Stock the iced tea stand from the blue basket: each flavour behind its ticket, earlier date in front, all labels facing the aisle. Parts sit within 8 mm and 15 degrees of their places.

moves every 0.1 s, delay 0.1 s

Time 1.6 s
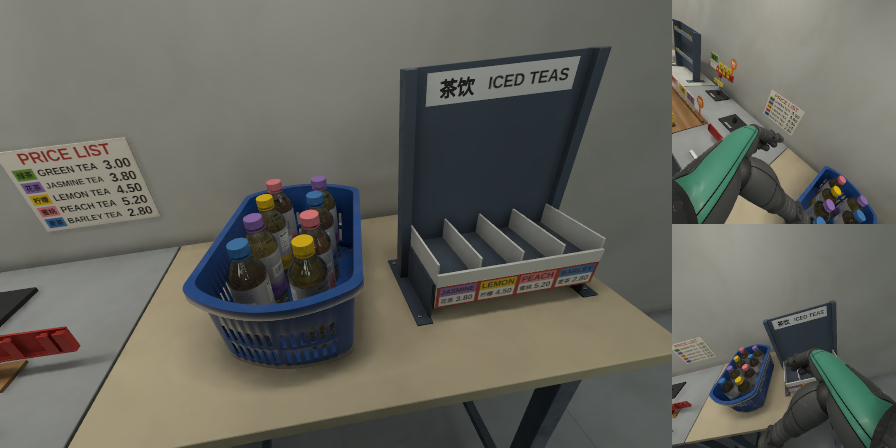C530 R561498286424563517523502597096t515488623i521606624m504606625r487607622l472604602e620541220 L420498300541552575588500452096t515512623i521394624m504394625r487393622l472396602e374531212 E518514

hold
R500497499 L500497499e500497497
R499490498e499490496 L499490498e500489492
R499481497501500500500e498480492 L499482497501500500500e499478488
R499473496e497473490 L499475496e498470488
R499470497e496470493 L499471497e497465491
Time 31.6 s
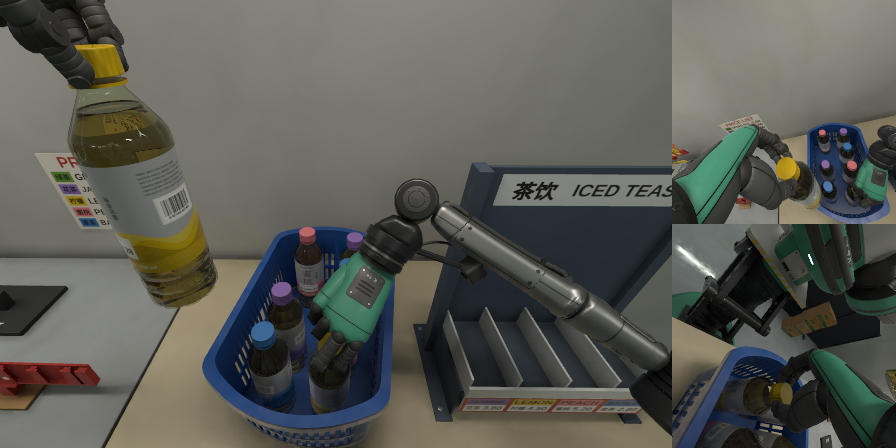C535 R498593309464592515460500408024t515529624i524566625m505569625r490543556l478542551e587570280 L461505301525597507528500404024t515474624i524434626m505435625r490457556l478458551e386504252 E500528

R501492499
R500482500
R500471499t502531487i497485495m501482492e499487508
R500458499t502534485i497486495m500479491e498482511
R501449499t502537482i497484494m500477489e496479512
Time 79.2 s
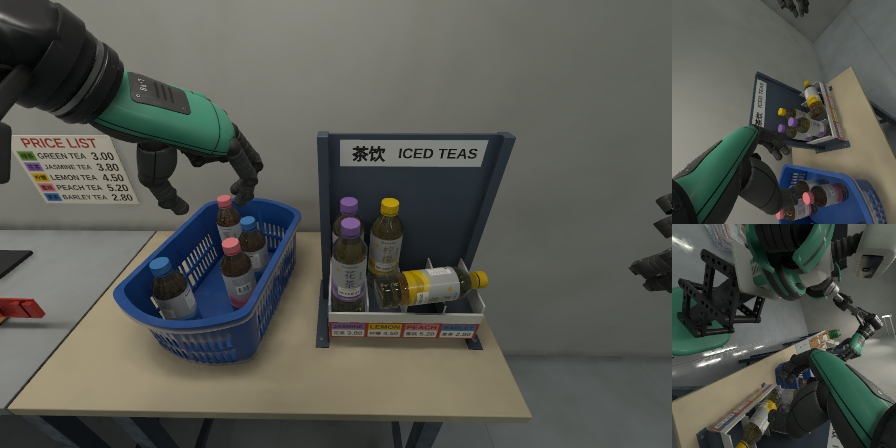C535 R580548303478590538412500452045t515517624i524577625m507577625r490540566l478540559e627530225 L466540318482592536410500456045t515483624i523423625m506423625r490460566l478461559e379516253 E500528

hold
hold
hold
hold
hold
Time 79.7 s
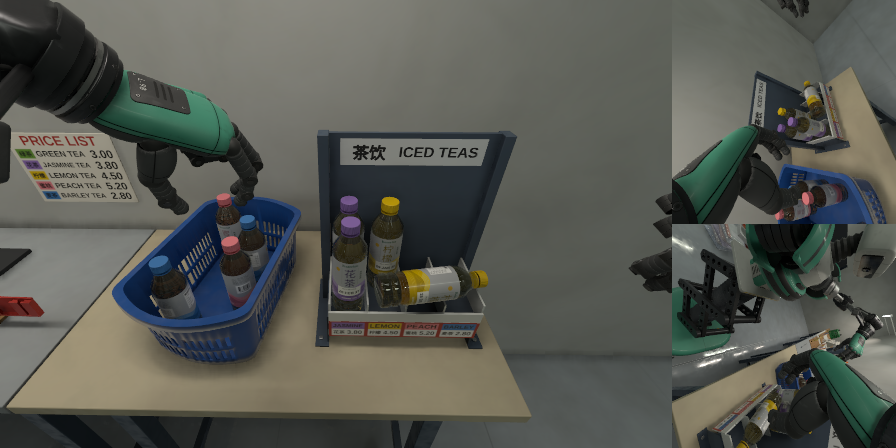C535 R580548303479590538412500452045t515517624i524577625m507577625r490540566l478540559e628529223 L466540318483592535410500456045t515483624i523423625m506423625r490460566l478461559e380515251 E500528

hold
hold
Rt500499500
Rt500496501i500505501m500502501r500500501
Rt500488502i499514502m499509502r500498512l501498505
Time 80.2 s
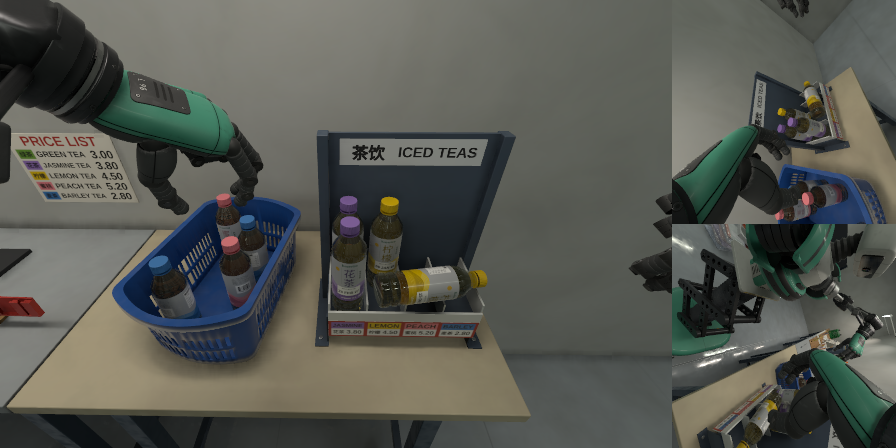C535 R580548303479590538412500452045t515517624i524577625m507577625r490540566l478540559e628529223 L466540318483592535410500456045t515483624i523423625m506423625r490460566l478461559e380515252 E500528

Rt500479500i498521500m499519501r498513541l501500526
Rt500476498i498520498m498525499r496544554l497523546
Rt500482497i498515497m498521498r497568541l492558540
Ri499509498r499549517l492563518
Rr501530500l496540499
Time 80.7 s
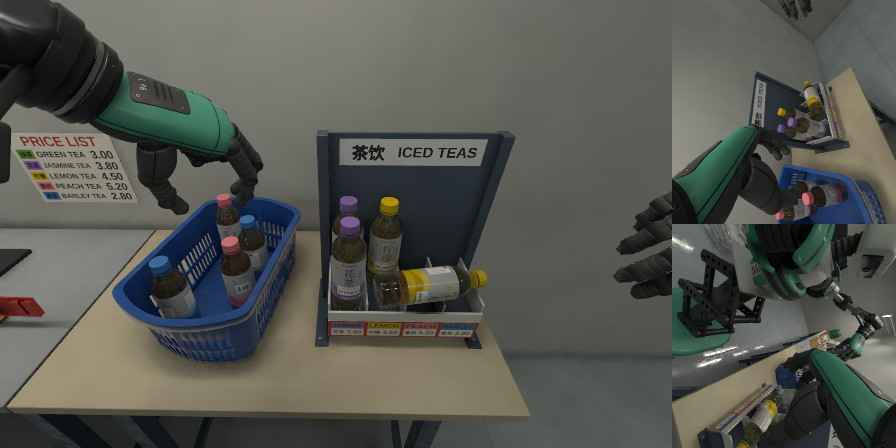C535 R580548303479590538412500452096t515490623i521603625m504604625r486589624l474575610e628529223 L466540318483592535410500456045t515483624i523423625m506423625r490460566l478461559e380515252 E500528

Rm500501500r501510498l500517493
Rl500507496
R500500501t500506502i500498501m500497501r500499500l500502499
R496501510497503499500t500507501i500495501m500494500r500495500l500498501
R491503522493506499500
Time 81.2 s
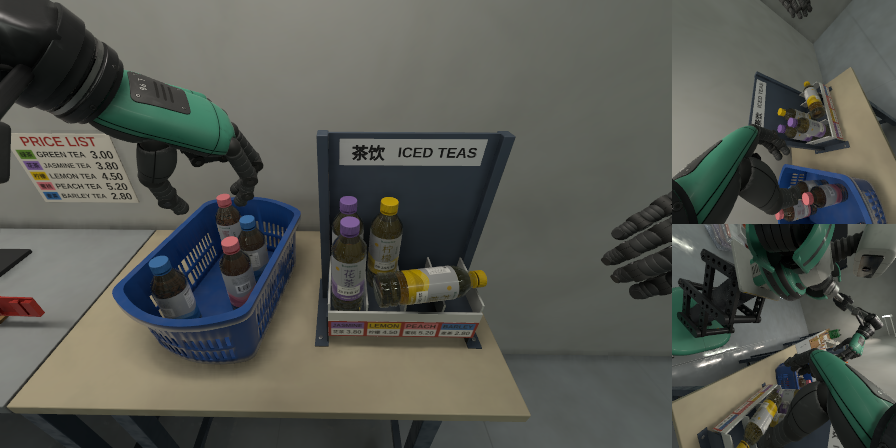C535 R580548303479590538412500452096t515490624i521605624m504605625r487605622l472603603e628530224 L466540318483592535410500456045t515483624i523423625m506423625r490460566l478461559e380515252 E500528

R486507540488510499500i500495500m500495500r500496500l500499501
R482509555484514499500t500505501i500496501m500499500r500497500l500498501
R478510560482516500500t500500501i500498500m500498500r500498500l500497502e474525576
R476510557482517500500l500498501e471513562
R478508546485520501500t500498500
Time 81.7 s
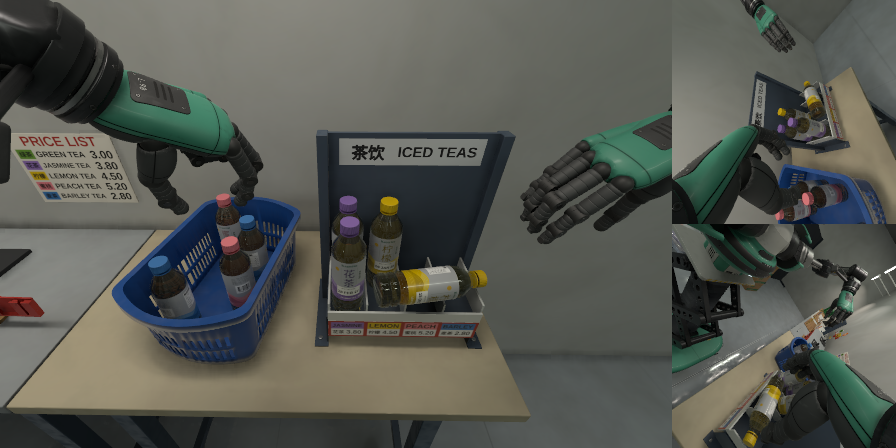C535 R571552326485597517404490473087t515496625i521598626m504599625r488599622l472599605e622543252 L466540318482592535410500456045t515483624i523423625m506423625r490460566l478461559e380515251 E500528

R480507535488524502500
R483505523491527503500
R485505515493529503500
R486504510494531503500
R485504509494532504500
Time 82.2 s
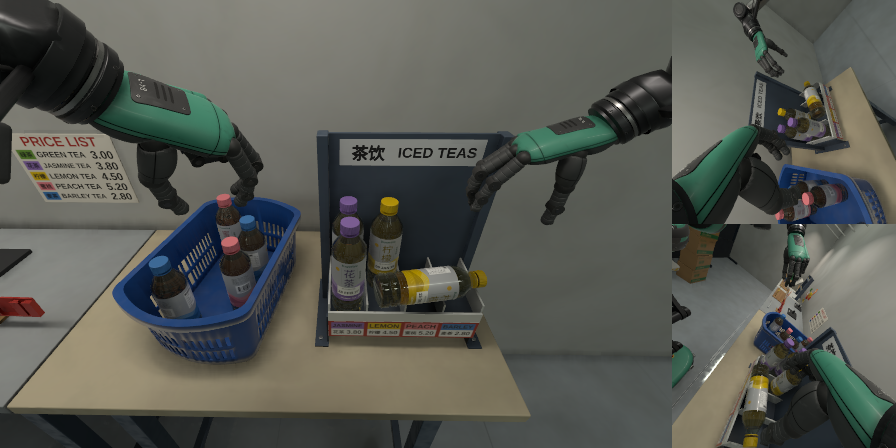C535 R561556340486599503403485520088t515495625i521598625m504599625r488599622l472597606e615545264 L466540318483592535410500456045t515483624i523423625m506423625r490460566l478461559e380515252 E500528

R485504508495532505500l500502499
R485505508496531506500
R485505508496531506500
R485505508497531507500e507495488
R485505508498531507500
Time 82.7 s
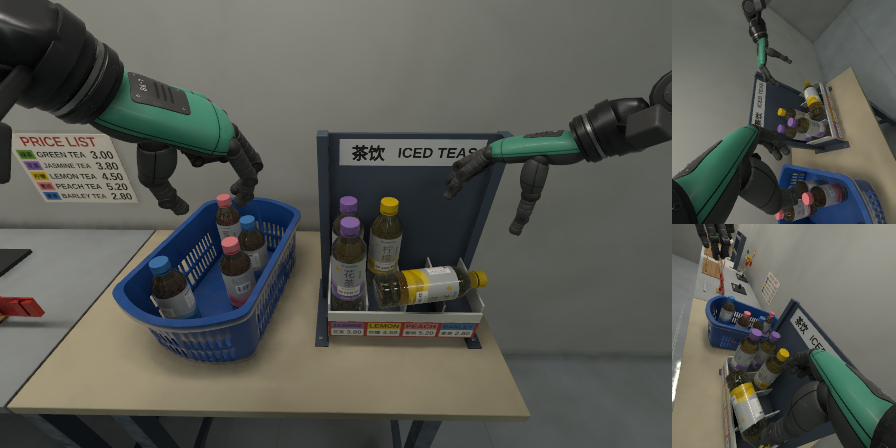C535 R553559344478597504430481569088t515495625i521598625m504599625r488599622l473597606e619545258 L466540318483592535410500456045t515483624i523423625m506423625r490460566l478461559e380515252 E500528

R485505508498530507500
R486507508499529507500
R487511507499527506500
R490519505500521505500
R493527504501514504500
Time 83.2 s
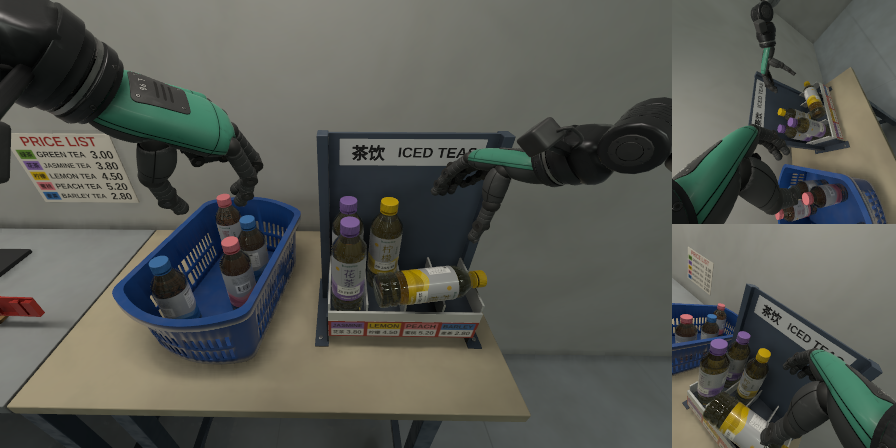C535 R545562349472595515474477594088t515495625i521598625m504599625r488599622l473598606e620545256 L466540318483592535410500456045t515483624i523423625m506423625r490460566l478461559e380515252 E500528

R497536502500508502500
R499541501500503501500
R500538500
R501529500
R501517500
